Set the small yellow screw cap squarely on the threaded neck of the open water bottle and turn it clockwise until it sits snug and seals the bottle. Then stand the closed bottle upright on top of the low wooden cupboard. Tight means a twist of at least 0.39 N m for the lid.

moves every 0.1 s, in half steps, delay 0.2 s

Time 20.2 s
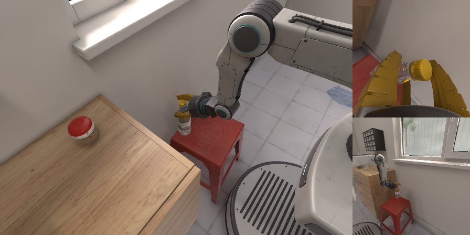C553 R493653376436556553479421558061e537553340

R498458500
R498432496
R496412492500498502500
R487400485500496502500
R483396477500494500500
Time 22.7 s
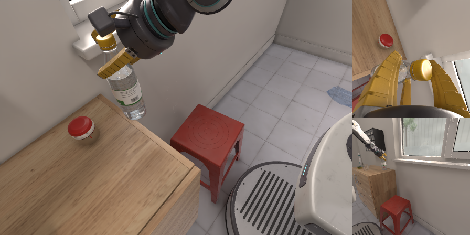C553 R458557325420556522457421545060e560486298

R464510440500488500500
R478504459500492502500
R489500479
R498498494
hold
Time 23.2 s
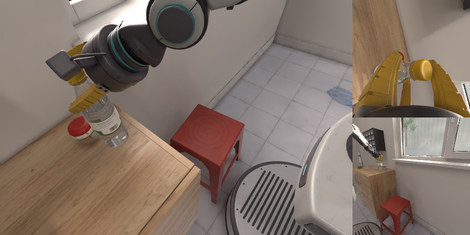C553 R449560312418555514454421540060e554490295

hold
hold
hold
hold
R502506502
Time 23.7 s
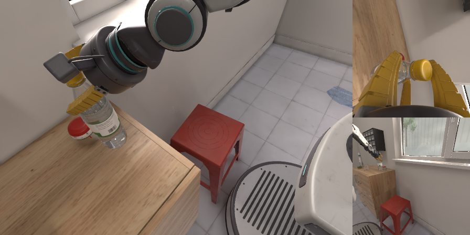C553 R449560311418555513454421540060e554490294

R502516502
R502522502
R502520500
R504516500
R504512500
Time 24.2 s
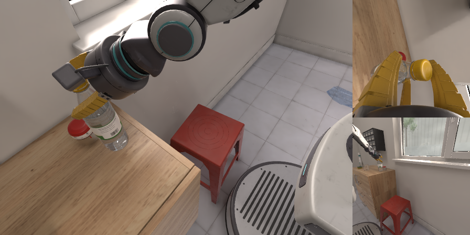C553 R449565311418555514454421540060e552491295

R502506502
hold
hold
hold
R502504502500500500540
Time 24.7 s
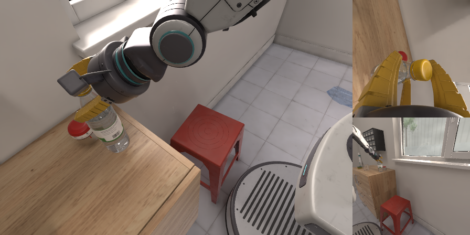C553 R449566311418555514454421540060e551492295

R502502502
hold
R502500502
hold
hold
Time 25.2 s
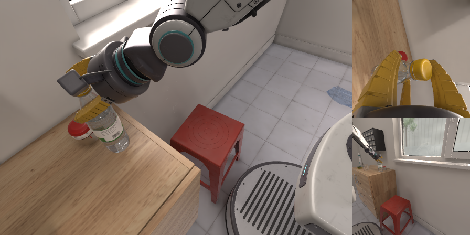C553 R449566311418555514454421540071e551492295

R502498502
R504496502
R514488499
R526478498
R542466495
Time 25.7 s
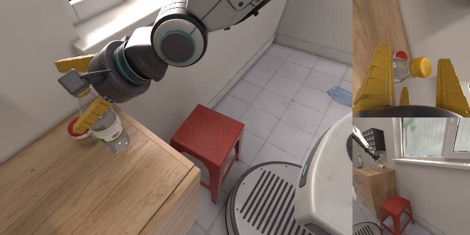C553 R450565311418555514454421540101e553491295

R554458493
R562452492
R564450492
R562452494
R556456495
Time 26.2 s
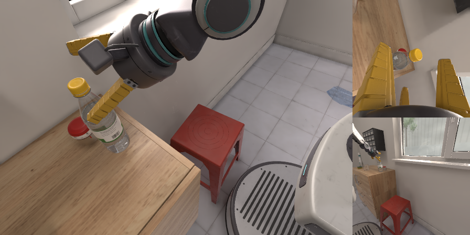C553 R464553309417555514454421540101e568481292

R542466495
R528476496
R514490499
hold
R500500504
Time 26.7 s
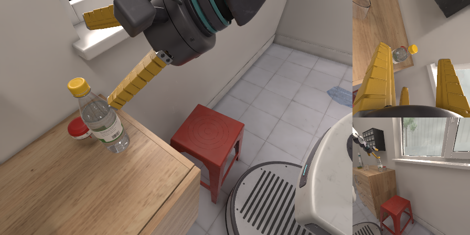C553 R475545307418555513454421540101e581477290

hold
hold
hold
hold
R500498504
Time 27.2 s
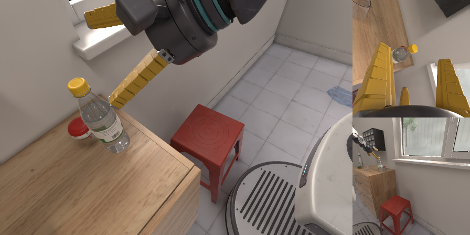C553 R474545307418555514454421540101e581477290

hold
hold
hold
hold
hold
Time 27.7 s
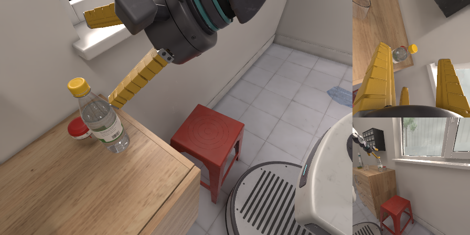C553 R474545307418555514454421540101e581477290

done
